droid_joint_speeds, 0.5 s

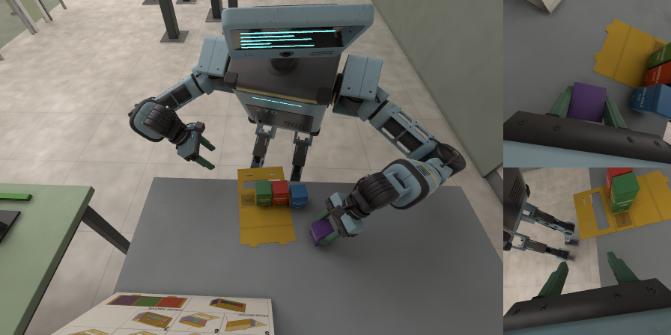R joints 88 48 -36 122 -71 99 -41, 392 -168 102, -21 52 -83, 93 37 0, 73. L joints 92 60 -51 115 -94 74 -9, 524 231 51, 29 -46 -84, -85 -53 0, 50. Torso joints 330. Base. Camera 861 142 747, -57 -20 -79, -31 95 -2

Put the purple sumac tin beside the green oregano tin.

[0.00, 0.00, 0.00, 0.00, 0.00, 0.00, 0.00, 0.34, 0.05, -0.01, 0.02, 0.00, 0.03, 0.05, 0.02, 0.64, 0.000, 0.000, 0.000, 0.000]
